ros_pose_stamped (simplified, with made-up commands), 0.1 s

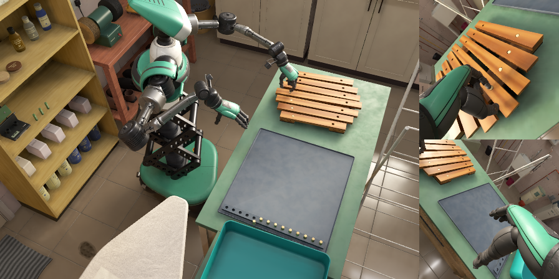R 343 -399 272, 0 0 -100, 100 0 0, 96, tips 15 -12 123, 21 106 124, 4 106 125, -12 107 122, -28 104 102. L 623 36 52, -6 3 -100, -82 57 6, 23, tips 15 -19 125, 15 -70 124, 7 -44 74, -10 -40 66, -21 -39 60. Base. Camera 380 -1454 1449, -8 63 -77, 100 5 -6
right_pose: {position: {x: 0.3429, y: -0.3987, z: 0.2717}, orientation: {x: 0.707, y: 0.707, z: 0.001, w: 0.000}}
right_gripper: {position: 0.0960}
right_thumb: {thumb_x: 0.0150, thumb_y: -0.0122, thumb_z: 0.1230}
right_index: {index_x: 0.0211, index_y: 0.1057, index_z: 0.1242}
right_middle: {middle_x: 0.0040, middle_y: 0.1063, middle_z: 0.1253}
right_ring: {ring_x: -0.0125, ring_y: 0.1067, ring_z: 0.1216}
right_little: {little_x: -0.0281, little_y: 0.1044, little_z: 0.1022}
left_pose: {position: {x: 0.6226, y: 0.0364, z: 0.0519}, orientation: {x: 0.465, y: -0.885, z: -0.025, w: 0.018}}
left_gripper: {position: 0.0227}
left_thumb: {thumb_x: 0.0148, thumb_y: -0.0192, thumb_z: 0.1247}
left_index: {index_x: 0.0152, index_y: -0.0702, index_z: 0.1240}
left_middle: {middle_x: 0.0065, middle_y: -0.0435, middle_z: 0.0741}
left_ring: {ring_x: -0.0095, ring_y: -0.0402, ring_z: 0.0656}
left_little: {little_x: -0.0215, little_y: -0.0388, little_z: 0.0595}
base: {forward: 0.0000, left: 0.0000, turn_left: 0.000}

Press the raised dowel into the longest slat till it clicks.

right_pose: {position: {x: 0.3460, y: -0.3980, z: 0.2710}, orientation: {x: 0.707, y: 0.707, z: 0.000, w: -0.001}}
right_thumb: {thumb_x: 0.0149, thumb_y: -0.0120, thumb_z: 0.1231}
right_index: {index_x: 0.0211, index_y: 0.1056, index_z: 0.1243}
right_middle: {middle_x: 0.0039, middle_y: 0.1063, middle_z: 0.1253}
right_ring: {ring_x: -0.0126, ring_y: 0.1067, ring_z: 0.1216}
right_little: {little_x: -0.0282, little_y: 0.1043, little_z: 0.1022}
left_pose: {position: {x: 0.6201, y: 0.0423, z: 0.0238}, orientation: {x: 0.465, y: -0.884, z: -0.040, w: 0.026}}
left_gripper: {position: 0.0253}
left_thumb: {thumb_x: 0.0147, thumb_y: -0.0197, thumb_z: 0.1247}
left_index: {index_x: 0.0152, index_y: -0.0762, index_z: 0.1260}
left_middle: {middle_x: 0.0065, middle_y: -0.0436, middle_z: 0.0736}
left_little: {little_x: -0.0213, little_y: -0.0387, little_z: 0.0595}
base: {forward: 0.0000, left: 0.0001, turn_left: 0.000}
